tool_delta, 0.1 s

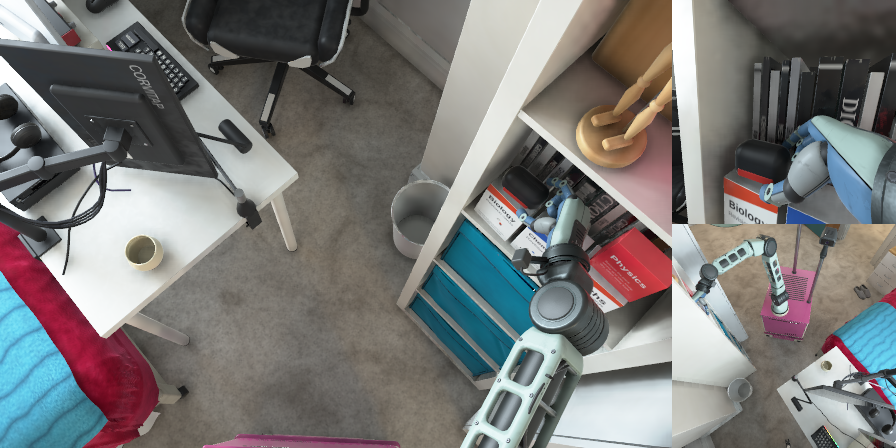R 304 816 315, -28 68 68, 66 -37 65, 34, tips 13 7 105, 13 71 105, 5 36 63, -8 34 56, -18 32 50. Camera 2072, -2 95 32, 100 2 0

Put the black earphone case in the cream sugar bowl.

R500500500500500500477t500511500i500489500m500500500r500500500l500500500
